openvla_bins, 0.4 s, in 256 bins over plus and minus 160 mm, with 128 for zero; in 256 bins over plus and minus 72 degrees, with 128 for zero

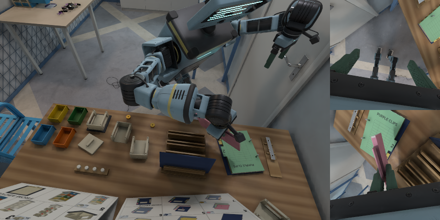R 233 88 694, 35 43 83, -64 76 -12, 7. L 502 -227 798, -2 63 78, -79 47 -40, 110. Base. Camera 1583, 2 -63 -78

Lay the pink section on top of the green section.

161 142 130 139 155 136 0 128 128 128 128 128 128 255 128 128 128
